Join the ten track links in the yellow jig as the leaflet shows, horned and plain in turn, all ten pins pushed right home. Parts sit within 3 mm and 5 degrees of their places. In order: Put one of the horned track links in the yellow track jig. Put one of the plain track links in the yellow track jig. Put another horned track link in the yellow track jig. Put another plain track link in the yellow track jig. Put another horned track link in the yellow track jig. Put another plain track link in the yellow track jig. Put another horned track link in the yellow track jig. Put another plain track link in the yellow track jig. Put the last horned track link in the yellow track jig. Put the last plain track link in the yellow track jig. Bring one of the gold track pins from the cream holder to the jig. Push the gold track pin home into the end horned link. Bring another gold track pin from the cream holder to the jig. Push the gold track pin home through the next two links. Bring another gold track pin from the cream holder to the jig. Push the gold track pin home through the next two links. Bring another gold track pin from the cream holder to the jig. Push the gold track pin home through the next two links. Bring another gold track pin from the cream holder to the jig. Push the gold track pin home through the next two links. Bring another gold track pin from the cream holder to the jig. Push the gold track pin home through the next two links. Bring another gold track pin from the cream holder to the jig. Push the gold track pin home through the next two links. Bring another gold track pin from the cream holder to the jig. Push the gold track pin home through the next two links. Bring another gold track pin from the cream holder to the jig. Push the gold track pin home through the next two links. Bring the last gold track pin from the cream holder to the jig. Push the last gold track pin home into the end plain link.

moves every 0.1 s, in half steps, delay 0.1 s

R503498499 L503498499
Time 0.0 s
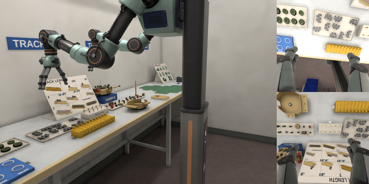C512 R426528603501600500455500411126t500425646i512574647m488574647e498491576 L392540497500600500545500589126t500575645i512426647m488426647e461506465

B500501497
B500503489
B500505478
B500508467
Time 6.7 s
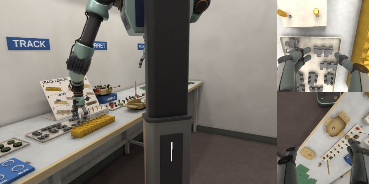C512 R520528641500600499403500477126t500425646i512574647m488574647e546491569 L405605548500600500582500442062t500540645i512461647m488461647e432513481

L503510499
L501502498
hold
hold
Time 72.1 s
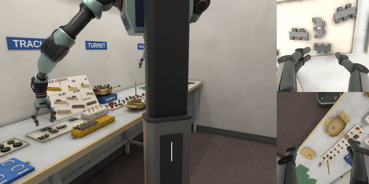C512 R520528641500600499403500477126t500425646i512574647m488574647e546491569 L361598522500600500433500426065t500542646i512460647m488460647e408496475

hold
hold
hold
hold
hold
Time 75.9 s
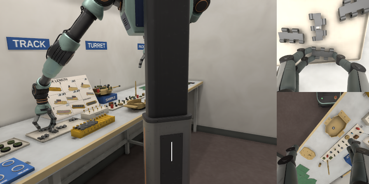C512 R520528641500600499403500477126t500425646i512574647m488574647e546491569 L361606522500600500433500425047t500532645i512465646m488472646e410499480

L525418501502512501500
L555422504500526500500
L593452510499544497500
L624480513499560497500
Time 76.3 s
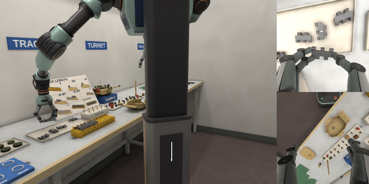C512 R520528641500600499403500477126t500425646i512574647m488574647e546491569 L368591523499600500424500435047t500532645i512465647m488472646e406490465

L635494518499566497500
L638498517499568497500
L636498516499568497500
L633498514498568499500
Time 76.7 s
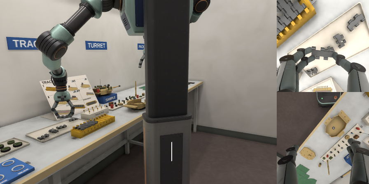C512 R520528641500600499403500477126t500425646i512574647m488574647e546491569 L395590526501600499403500477047t500532645i512465647m488472646e416496458

L636498516499570497500
L633498514499566497500
L626500513501562498500
L606508512501552498500
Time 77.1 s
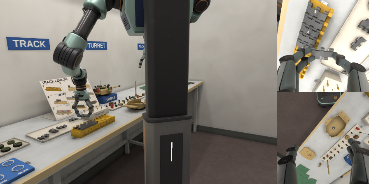C512 R520528641500600499403500477126t500425646i512574647m488574647e546491569 L426591530501600498405502530047t500532645i512465647m488472646e438508456

L567524508498534499500
L528530504498514499500
L507518500
hold
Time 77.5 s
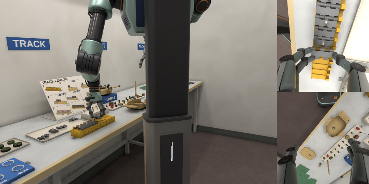C512 R520528641500600499403500477126t500425646i512574647m488574647e546491569 L435595531501600497411503545047t500532645i512465647m488472646e449512459

hold
L502498497502500501500
hold
hold
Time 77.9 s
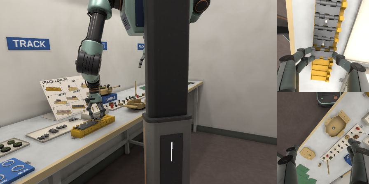C512 R520528641500600499403500477126t500425646i512574647m488574647e546491569 L435596531501600498411502545047t500532645i512465647m488472646e449512458

hold
hold
hold
hold
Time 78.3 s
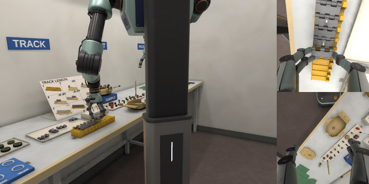C512 R520528641500600499403500477126t500425646i512574647m488574647e546491569 L435596531501600498411502545047t500532645i512465647m488472646e449512458

L498498499
hold
hold
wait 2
Li500516497m500500501
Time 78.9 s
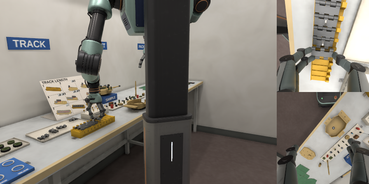C512 R520528641500600499403500477126t500425646i512574647m488574647e546491569 L434596531501600498411502545047t500532645i512465647m488472646e449512458

hold
hold
L503500499498502499500
L504502498498504499500
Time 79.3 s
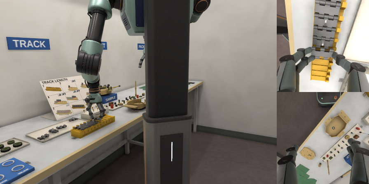C512 R520528641500600499403500477126t500425646i512574647m488574647e546491569 L434596531502600497411503545047t500532645i512465647m488472647e449512459

L504504498
L504506498500502500500
L500504500
L500504500
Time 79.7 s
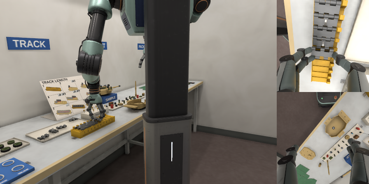C512 R520528641500600499403500477126t500425646i512574647m488574647e546491569 L435597531502600497412503547047t500532645i512465647m488472647e449512459

L503502499
L506500497
L504500498
L501502498
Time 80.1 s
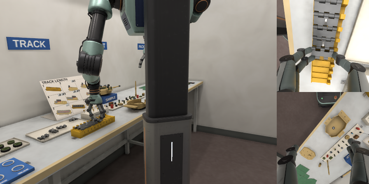C512 R520528641500600499403500477126t500425646i512574647m488574647e546491569 L435598531502600497412503547047t500532645i512465647m488472647e450512459

L500504500
L501506498
L501504498
hold
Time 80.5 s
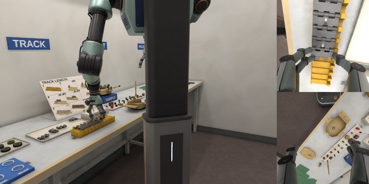C512 R520528641500600499403500477126t500425646i512574647m488574647e546491569 L435599531502600497412503547047t500532645i512465647m488472647e450513460

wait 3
Lt500495499i500508499
Lt500501500i500501500
Lt500502500i500499500m500498500
Lt500503500i500498500m500497500
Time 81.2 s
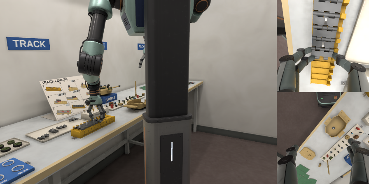C512 R520528641500600499403500477126t500425646i512574647m488574647e546491569 L435599531502600497412503547049t500533645i512463647m488472647e450513460

Lt500504500i500497500m500495500
Lt500508501i500494500m500489500
Lt500509501i500495500
Lt500510501i500499500
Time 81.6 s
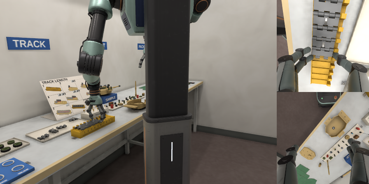C512 R520528641500600499403500477126t500425646i512574647m488574647e546491569 L435599531502600497412503547063t500540645i512458647m488462647e450513460

Lt500507500
Lt500504500i500502500
L501486498t500499500
L499464497500498500500t500497500
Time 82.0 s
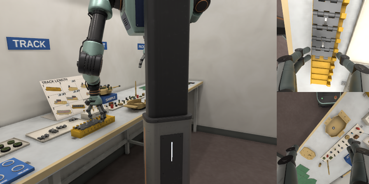C512 R520528641500600499403500477126t500425646i512574647m488574647e546491569 L435598531502600497412503547068t500545645i512459647m488460647e450513460

L485454494500476500500
L461456487499440502500t500498500
L440472479500412504500
L432488477501400503500t500499500
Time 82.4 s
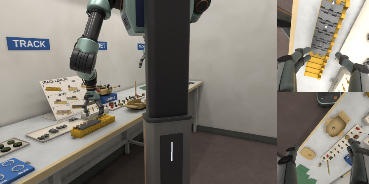C512 R520528641500600499403500477126t500425646i512574647m488574647e546491569 L427590529501600497401501511065t500542646i512460647m488460647e439508455

L432498477501398503500
L432500477499398502500
L431500476499396502500
L431500476501396503500
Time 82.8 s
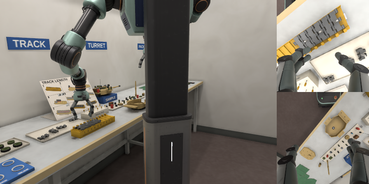C512 R520528641500600499403500477126t500425646i512574647m488574647e546491569 L413590525501600498418500442065t500541646i512460647m488460647e424500454

L431498476501394503500
L432498477501396503500
L432500477501396503500
L432500477501396503500
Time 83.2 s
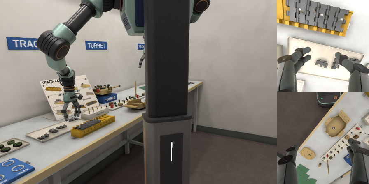C512 R520528641500600499403500477126t500425646i512574647m488574647e546491569 L398591520501600499480499402065t500541646i512460647m488460647e413491454

L432500477501396503500
L431498476500396500500
L432504477500398500500
L432512477501400503500
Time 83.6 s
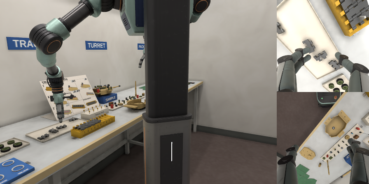C512 R520528641500600499403500477126t500425646i512574647m488574647e546491569 L383591516501600499552499414065t500541646i512460647m488460647e407486456

L445524482501416503500
L468534488502450501500
L490530494502478501500
L501514498
